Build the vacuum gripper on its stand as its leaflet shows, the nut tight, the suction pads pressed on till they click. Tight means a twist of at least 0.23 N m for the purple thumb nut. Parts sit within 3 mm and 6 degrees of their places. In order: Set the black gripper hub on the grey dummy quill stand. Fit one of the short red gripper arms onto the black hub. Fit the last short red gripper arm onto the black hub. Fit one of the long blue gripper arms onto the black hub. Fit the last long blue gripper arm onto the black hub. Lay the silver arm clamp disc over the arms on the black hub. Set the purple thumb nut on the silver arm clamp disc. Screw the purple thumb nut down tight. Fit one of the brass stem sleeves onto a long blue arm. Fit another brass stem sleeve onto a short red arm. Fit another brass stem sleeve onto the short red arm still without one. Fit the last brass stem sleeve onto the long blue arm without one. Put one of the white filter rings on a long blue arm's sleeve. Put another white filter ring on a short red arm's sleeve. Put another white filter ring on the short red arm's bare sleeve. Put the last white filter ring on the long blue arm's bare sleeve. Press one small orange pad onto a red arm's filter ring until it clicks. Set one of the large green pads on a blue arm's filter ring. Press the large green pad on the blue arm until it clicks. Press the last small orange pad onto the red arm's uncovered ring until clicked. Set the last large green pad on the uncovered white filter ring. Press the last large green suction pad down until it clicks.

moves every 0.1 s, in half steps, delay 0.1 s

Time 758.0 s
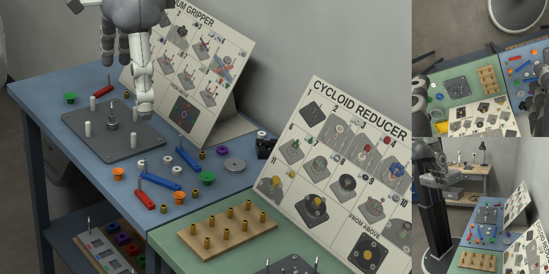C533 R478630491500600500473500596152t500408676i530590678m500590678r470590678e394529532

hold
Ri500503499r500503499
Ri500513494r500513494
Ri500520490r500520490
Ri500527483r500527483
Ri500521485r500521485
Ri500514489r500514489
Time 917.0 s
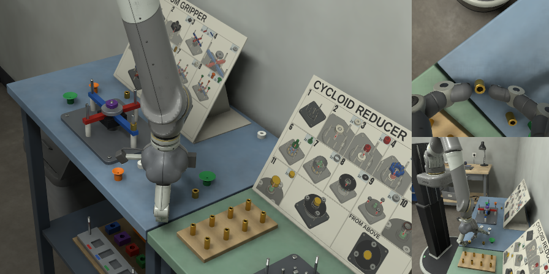C533 R489734535500600505503495600022t500476658i530622659m500522660r470625657e455572536

R500510500
hold
hold
Rt500504500i500503498m500496500
Rt500505500m500495500
Rm500495500
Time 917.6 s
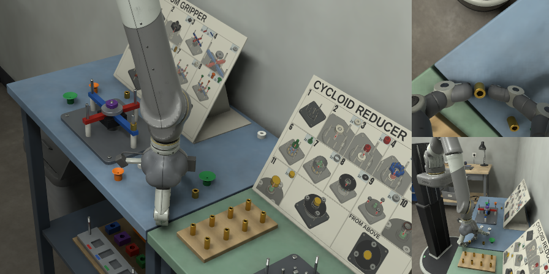C533 R489737535500600505503495600019t500478658i530623658m500520660r470625657e456575536

Rt500504500m500495500
Rm500495500
Rt500499500m500498499
Rt500501498i500495504m500495496r500497503
R500496500t500504497i500493506m500492495r500493506
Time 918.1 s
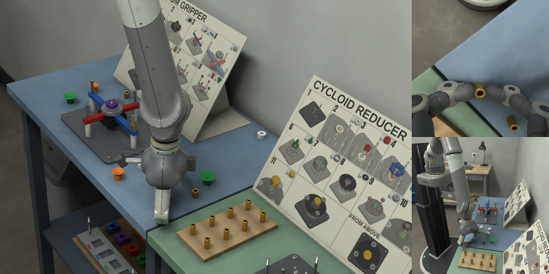C533 R489737535500600505503495600012t500480658i530624657m500516660r470625657e456575536

R499474502i500492506r500493506e489478510
R499448506t500506498i500492506m500492497r500492506e477456519
R494424522500498500500i500492506r500492506
R487414541i500492505m500492497r500492506
R484418561500498500500i500492505m500491496r500492505
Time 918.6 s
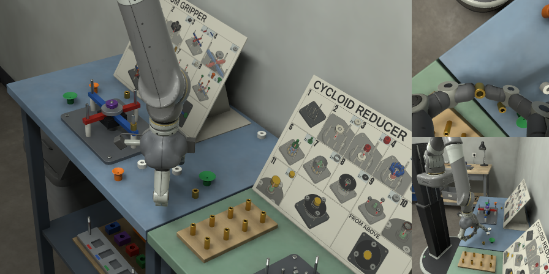C533 R488724539500600505502495600010t500481657i530612666m500515660r470613666e451566539

R480428575500496500500i500492505r500492505
R477440587499496502500i500492505r500494504
R474452592501496503500i500492505r500493504
R474462597501496503500i500491504r500495502
R476468598500494500500
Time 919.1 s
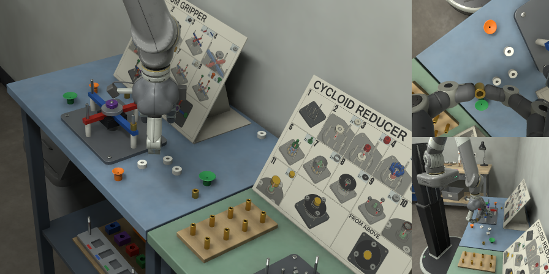C533 R482706561500600505499495600010t500481657i530600674m500515660r470602673e438550554

R472476600500494500500i500496502r500497501e468480565
R472482603r500495502
R471488604501496503500
R472494603501494503500
R472500603500494500500
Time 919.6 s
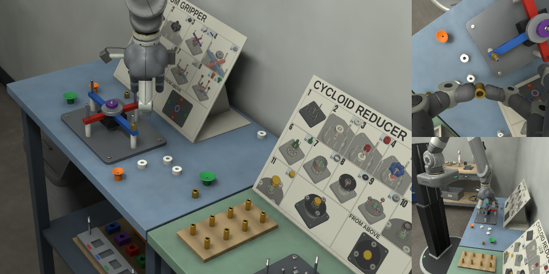C533 R475701589499600505494495600010t500481657i530595676m500515660r470596676e430545571

R471504604500496500500
R472510603503494499500
R473516598503494499500
R477522584
R482526568500496500500
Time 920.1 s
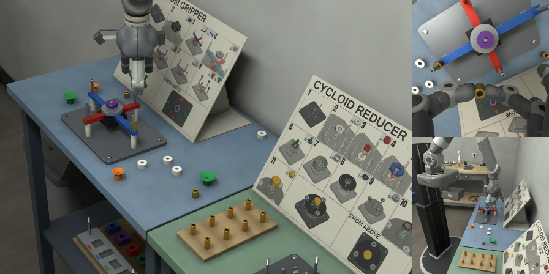C533 R467704617500600505490495599010t500481657i530595676m500515660r470595676e426548587

R490526543e502522539
R495524520
R498514508
hold
hold
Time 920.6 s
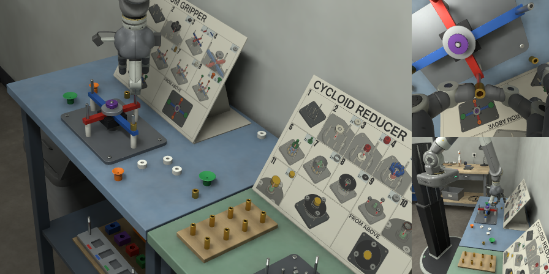C533 R465710626499600505488495599010t500481657i530595676m500515660r470595676e426553596

hold
R501500498
hold
R503502499
R502502501501500503500
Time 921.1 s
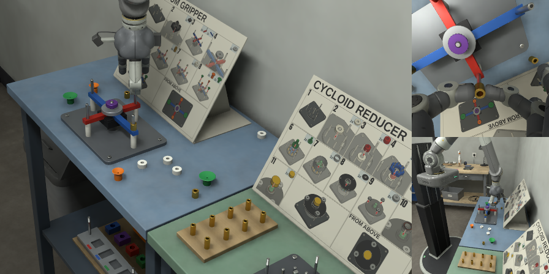C533 R465710625499600505488495599010t500481657i530595676m500515660r470595676e427553596

R500504500
R501508498500500500500
R501510498
R498510499
R500510500
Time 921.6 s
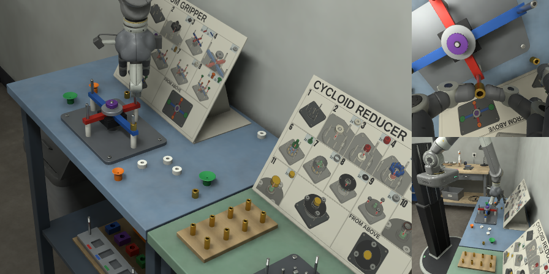C533 R465712625499600505488495599010t500481657i530595676m500515660r470595676e428555596

R500510500
R500510500
R500508500
R500508500
R500510500
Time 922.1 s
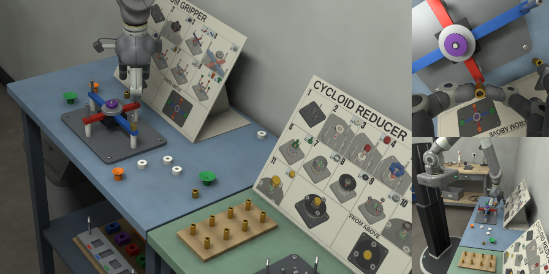C533 R465714625499600505488495599010t500481657i530595676m500515660r470595676e430556597

R500510500
R500510500
R500510500
R500510500
R500510500
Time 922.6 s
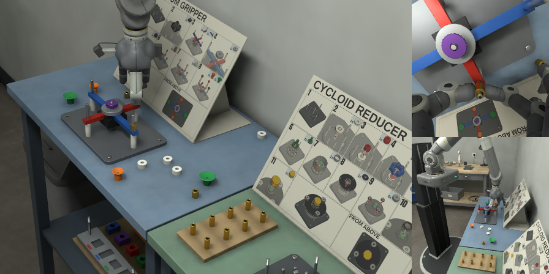C533 R465717625499600505488495599010t500481657i530595676m500515660r470595676e431559598

R498510499
R498508499
R500508500
R500510500
R500510500
